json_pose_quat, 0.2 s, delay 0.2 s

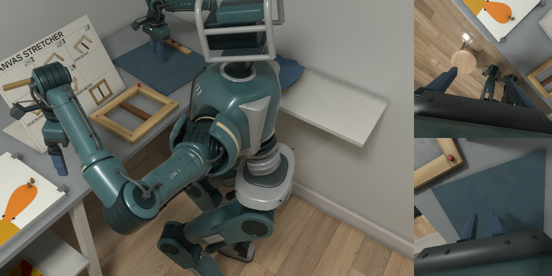R 426 -340 898, -1 0 -100, 89 -45 -1, 26. L 330 381 1072, 0 0 -100, 26 -97 0, 110. Base. Camera -139 901 1772, 18 -69 -70, -95 -31 6
{"right": {"position": [0.426, -0.340, 0.898], "rotation": [0.004, -0.852, -0.524, 0.002], "gripper": 0.026}, "left": {"position": [0.330, 0.381, 1.072], "rotation": [0.002, -0.992, -0.130, 0.001], "gripper": 0.110}, "base": [0.000, 0.000, 0.000]}

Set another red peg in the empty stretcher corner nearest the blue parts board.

{"right": {"position": [0.411, -0.458, 0.894], "rotation": [0.003, -0.835, -0.551, 0.003]}}
